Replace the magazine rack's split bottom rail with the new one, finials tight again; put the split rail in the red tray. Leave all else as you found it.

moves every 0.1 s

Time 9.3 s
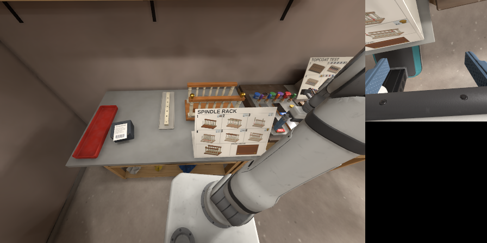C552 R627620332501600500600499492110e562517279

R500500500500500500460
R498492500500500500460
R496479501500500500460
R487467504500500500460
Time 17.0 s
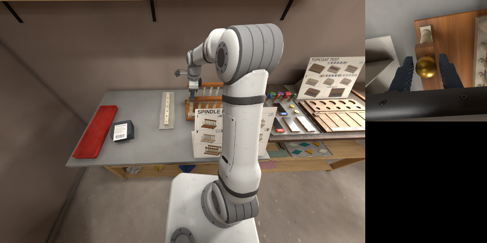C552 R516625396500600500514500599036e531528312

R500500500500556500500
R500499500500555500500
R500499500500555500500
R500500500500555500500
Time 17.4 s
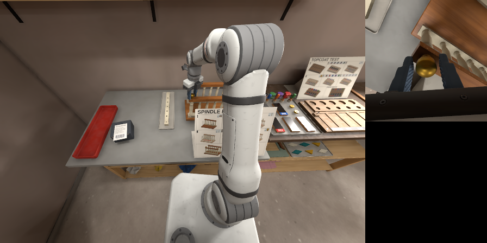C552 R516625396500600501577500564036e531528312

R500500500500555500500
R500500500500556500500
R500500499500556500500
R500500499500555501500
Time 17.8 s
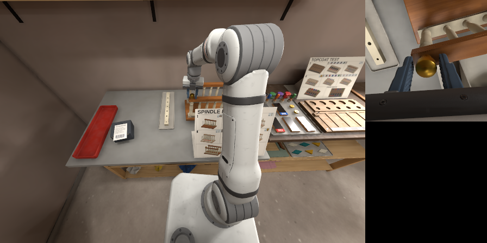C552 R516625396500600501599500486036e531528312

R500500500500555501500
R501499500500555500500
R500500500500555500500
R500500500500556500500
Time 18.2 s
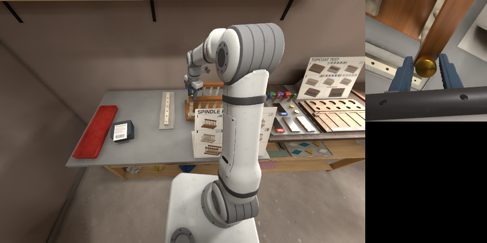C552 R516625396500600501547501412036e531527312

R500500500500556500500
R500499500500555500500
R500499500500555501500
R500500500500555501500
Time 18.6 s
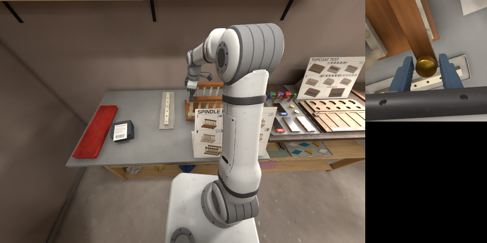C552 R516625396500600501466501406036e531528312

R500500500500556500500
R500500499500556500500
R500500499500548500464
R500500500500509500500
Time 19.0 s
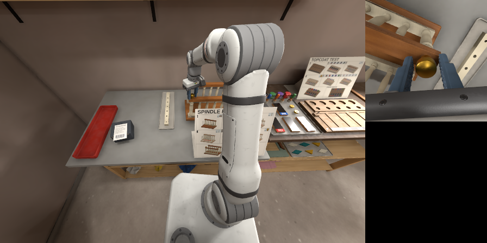C552 R516625396500600501413501450036e531527312

R500500500500467500500
R500499500500448500500
R500499500500445500500
R500500500500445500500
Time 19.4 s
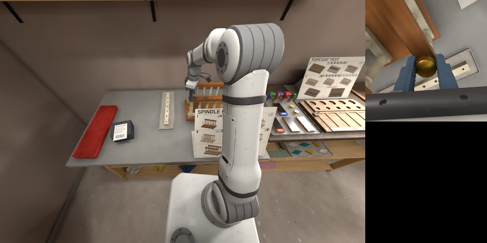C552 R516625396500600501471501404027e531528312

R500500500500445500500
R500500500500444500500
R500500500500444500500
R500500500500445500500
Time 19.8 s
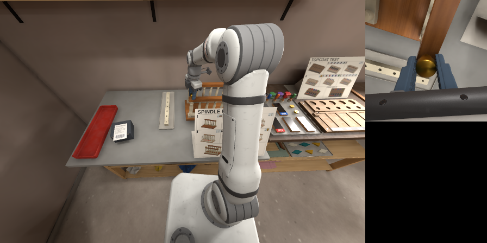C552 R516625396500600501551501414026e531528312

R500500500500445500500
R500500500500444500500
R500500500501444500500
R500500500501445500500
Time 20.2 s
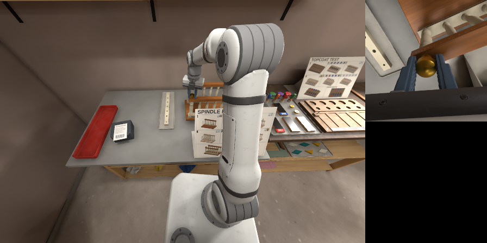C552 R516625396500600501598500481026e531528312

R500500500500445500500
R500500499500444500500
R500500499500444500500
R500500499500445500500
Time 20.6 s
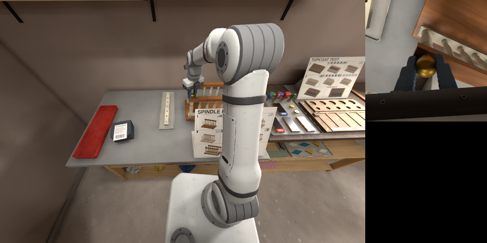C552 R516625396500600501580500560026e531528312

R500500499500445500500
R500500500500445500500
R500500500500444500500
R500500500500444500500
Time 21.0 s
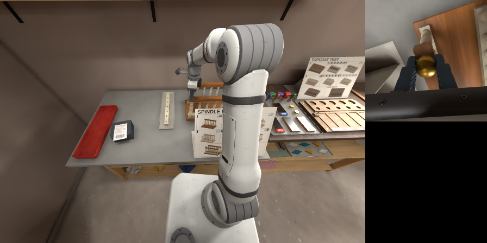C552 R516625396500600500509500600026e531528312

R501500500500445500500
R501500500500445500500
R501500500500444500500
R501500500501444500500
